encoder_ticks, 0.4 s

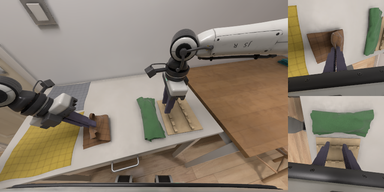R joints 112 30 -106 109 -74 80 -18, 406 -100 907, 0 -1 -100, 100 6 0, 43. L joints 88 86 -92 134 101 -64 -116, 332 224 872, 10 -44 -89, 31 -84 45, 4. Torso joints 293. Base. Head 0 48. Camera 149 0 1260, 67 0 -74, 0 -100 0
3319,2389,838,3292,1206,2954,1842,43,3054,3025,1003,3577,3201,1316,732,4,293,0,0,2048,2050,2595

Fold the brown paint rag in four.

3319,2389,838,3291,1206,2954,1842,43,3012,3076,976,3570,3187,1362,656,3,293,0,0,2048,2050,2595
